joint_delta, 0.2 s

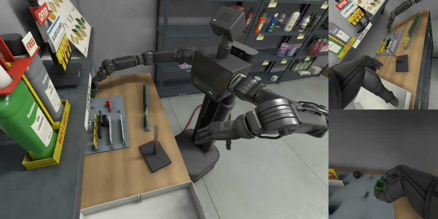R joints 56 56 -48 68 63 -45 56, 679 -424 940, 35 46 -82, 80 -60 1, 20, tips 13 22 105, 20 54 105, 6 54 105, -8 33 52, -17 33 47. L joints 138 68 -114 88 128 -81 -36, 482 340 1183, 1 0 -100, -55 84 0, 81, tips 13 10 103, 18 -89 104, 3 -90 105, -11 -90 102, -24 -88 86. Torso joints 695. Base. Camera 811 470 1609, -46 -55 -70, -81 58 7

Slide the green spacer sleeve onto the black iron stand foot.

R481548481643493485565486t501513497i499494499m500494498r500500499l500500498 L499501500501500501500500 T501
